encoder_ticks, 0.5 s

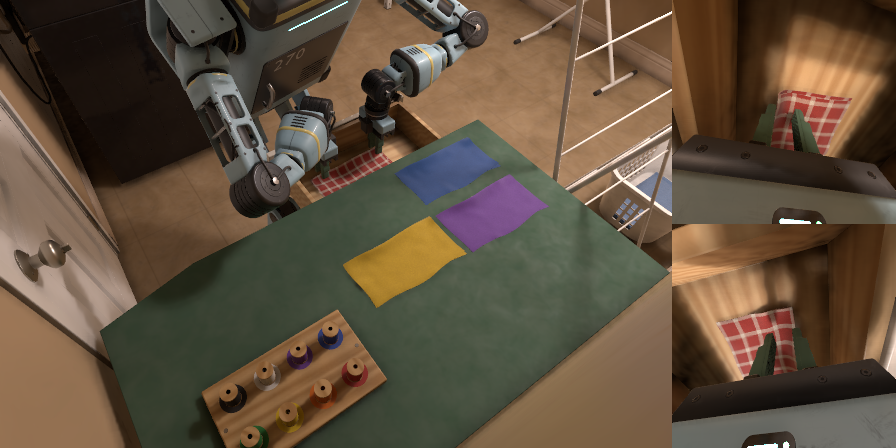R joints 85 17 -114 129 43 -89 40, 210 -48 714, 6 0 -100, -99 16 -6, 24. L joints 78 40 -105 135 37 -85 1, 243 138 709, 6 -2 -100, 98 -18 7, 24. Torso joints 409. Base. Camera 859 -602 1645, -42 40 -81, 68 73 0
3012,2239,753,3520,2538,1039,2499,24,2931,2504,852,3585,2466,1078,2062,24,409,0,0,2048

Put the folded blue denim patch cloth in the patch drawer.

3049,2258,814,3570,2625,1017,2489,24,2986,2505,893,3631,2575,1037,2067,27,409,0,0,2048
